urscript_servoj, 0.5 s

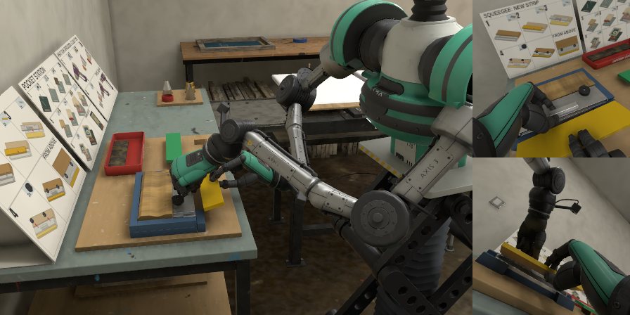R joints 31 51 -88 115 -77 -90 114, 428 -154 69, 94 -10 -34, 33 -5 94, 5, tips 15 36 124, 24 55 125, 7 56 125, -10 43 56, -22 42 51. L joints 40 6 -52 93 17 -69 60, 500 -134 65, -2 -42 -91, -99 10 -2, 1, tips 15 -35 124, 16 -57 126, 6 -45 65, -10 -42 58, -21 -41 53. Torso joints 323. Base. Camera 624 832 559, -22 -89 -40, -97 25 -1
servoj([0.5369, 0.8825, -1.5429, 2.0070, -1.3511, -1.5671, 1.9874]) # right
rq_move(243) # right
set_thumb([0.015, 0.036, 0.124]) # right
set_index([0.024, 0.055, 0.125]) # right
set_middle([0.007, 0.056, 0.125]) # right
set_ring([-0.010, 0.043, 0.056]) # right
set_little([-0.022, 0.042, 0.051]) # right
servoj([0.7058, 0.1060, -0.9131, 1.6226, 0.3025, -1.2048, 1.0459]) # left
rq_move(251) # left
set_thumb([0.015, -0.035, 0.124]) # left
set_index([0.016, -0.057, 0.126]) # left
set_middle([0.006, -0.045, 0.065]) # left
set_ring([-0.010, -0.042, 0.058]) # left
set_little([-0.021, -0.041, 0.053]) # left
set_torso([0.323])
set_base([0.000, 0.000, 0.0000])

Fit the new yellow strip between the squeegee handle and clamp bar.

servoj([0.5112, 0.8170, -1.5298, 1.8927, -1.3521, -1.5893, 2.0575]) # right
rq_move(255) # right
set_thumb([0.017, 0.048, 0.119]) # right
set_index([0.022, 0.048, 0.123]) # right
set_middle([0.006, 0.051, 0.122]) # right
set_ring([-0.011, 0.042, 0.056]) # right
servoj([0.7062, 0.1061, -0.9123, 1.6227, 0.3043, -1.2059, 1.0452]) # left
rq_move(255) # left
set_thumb([0.016, -0.043, 0.122]) # left
set_index([0.017, -0.051, 0.124]) # left
set_base([0.000, 0.000, 0.0003])
